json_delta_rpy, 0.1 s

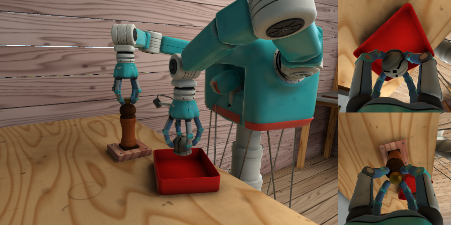R 490 1 192, 0 1 -100, -74 67 1, 35, tips 0 -24 123, 26 0 123, 0 24 123, -23 0 123. L 356 211 102, 0 1 -100, 0 -100 -1, 50, tips 0 33 122, 33 0 123, 0 -31 123, -31 0 123. Camera 572 834 349, -26 -94 -24, -96 27 1

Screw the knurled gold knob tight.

{"right": {"position": {"x": 0.1, "y": 0.7, "z": -0.1}, "rotation": {"roll": 0.0, "pitch": -0.2, "yaw": 11.9}, "grip": 0.29}, "left": {"grip": 0.28, "index": {"index_x": 0.0, "index_y": 0.0, "index_z": -0.9}}}
